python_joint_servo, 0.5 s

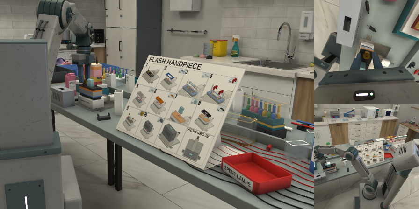R joints 30 30 8 77 -4 74 -65, 574 -235 120, 0 0 -100, 68 -73 0, 32. Torso joints 400. Base. Camera -893 -51 384, 91 -34 -25, -34 -94 2
arm.servo_j([0.519, 0.515, 0.136, 1.339, -0.066, 1.295, -1.136])
arm.gripper.move(0.032)
torso.move(0.400)
base.move(0.000, 0.000, 0.000)

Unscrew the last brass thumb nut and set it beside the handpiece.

arm.servo_j([0.354, 0.517, -0.117, 1.334, 0.060, 1.299, 0.010])
